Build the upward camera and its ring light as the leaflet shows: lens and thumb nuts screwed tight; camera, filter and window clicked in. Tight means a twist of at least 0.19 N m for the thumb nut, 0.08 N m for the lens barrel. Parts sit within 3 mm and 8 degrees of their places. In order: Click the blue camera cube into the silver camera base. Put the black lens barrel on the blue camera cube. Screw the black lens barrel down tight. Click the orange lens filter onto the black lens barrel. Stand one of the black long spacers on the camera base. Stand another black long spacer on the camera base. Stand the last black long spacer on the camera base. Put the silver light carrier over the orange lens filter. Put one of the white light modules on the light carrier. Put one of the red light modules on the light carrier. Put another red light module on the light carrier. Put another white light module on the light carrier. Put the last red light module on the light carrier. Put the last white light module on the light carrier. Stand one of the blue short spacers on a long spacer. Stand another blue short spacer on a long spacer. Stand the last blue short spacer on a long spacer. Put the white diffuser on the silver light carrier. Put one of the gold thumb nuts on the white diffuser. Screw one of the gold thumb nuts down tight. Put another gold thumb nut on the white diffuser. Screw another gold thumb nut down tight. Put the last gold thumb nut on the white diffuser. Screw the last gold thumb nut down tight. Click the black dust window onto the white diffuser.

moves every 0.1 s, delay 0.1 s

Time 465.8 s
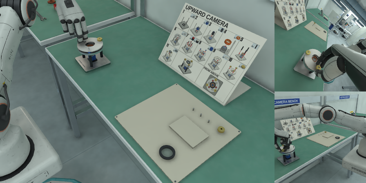C542 R429649508500600500545499411015t521547676i534584678m508583678r485561579l469560572e402583433

R500498498500500500500
hold
hold
Rt501505498i499497499m500496498
R500498498500499500500t500501500i500499500m500499500
R499496499500491500500t500499500i500501500m500501500
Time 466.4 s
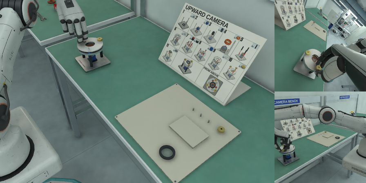C542 R430649508500600499546499411017t521546676i534585678m508584678r485561579l469560572e402583433

R498495500500481500500t500499500i500502500m500502500
R498495499501474500500t500498500i500502500m500502500
R498495498501469500500t500497500i500502500m500502500
R498495498501465500500t500497500i500504499m500506499r500499502l500499502
R498496498500461500500i499504500r500497509l501497507
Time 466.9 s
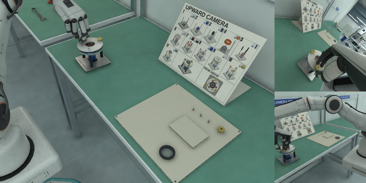C542 R429648508500600499584500445024t521543676i534589678m508589678r485561580l468559573e397562422

R499497497500459500500t501499500r500498506l501498505
R499497497501458500500m501500500r501496506l502497505
R499497497501457500500r501498505l501498504
R500497497501457500500l501498504
R501497497501458500500r500500503
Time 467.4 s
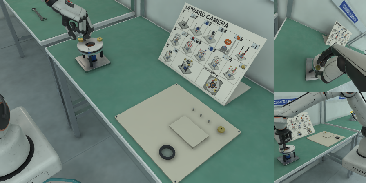C542 R429648507500600498597500522028t521542676i533592678m509591678r486556591l470555582e397543402

R502497497501456500500r499501502l500500502
R502498498501459500500r499501502
R503498499502465501500l500501502
R502499499501469501500
R502499498501475501500
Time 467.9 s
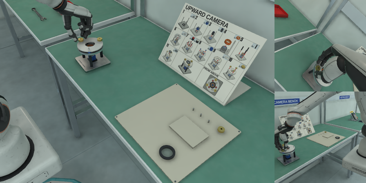C542 R429647507501600498557501582028t521542676i533592678m509591678r486557593l469555584e402535388

R501499498501480501500
R502499498501483501500
R502500498501485501500
R501500498501487500500
R501499498500487500500
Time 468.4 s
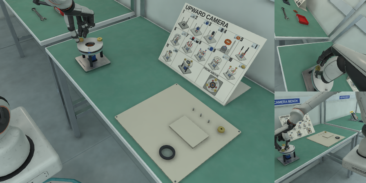C542 R429648507501600500528500596028t521542676i533592678m509591678r486557594l469555585e405534386

R500499499500488501500
R501499499500488501500
R501500499500487501500
R500500499500485501500
R500500499500484501500
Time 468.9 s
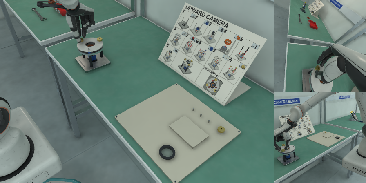C542 R429648507501600499503501600028t521542676i533592678m509591678r486557594l469555585e408535387

R500499499500482501500
R501499498500479501500
R501499498500475501500
R501499499500471502500
R501500499499467502500
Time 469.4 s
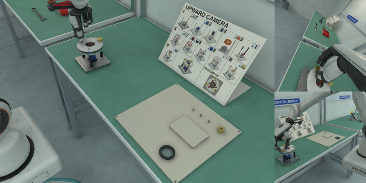C542 R429647507502600500460501591028t521542676i533592678m509591678r486557594l469555585e414539393

R501500498499463501500
R501500498499459501500
R501500499499458502500
R501501499498459502500
R500502498498458501500
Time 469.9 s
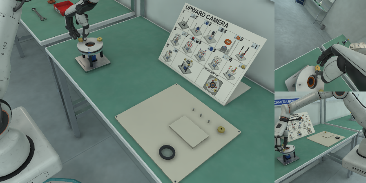C542 R430647508501600502408501538028t521542676i533592678m509591678r486557594l469555585e422553409

R500503498498460501500
R500504498497462501500
R500504498497470500500
R499503498497485500500
hold
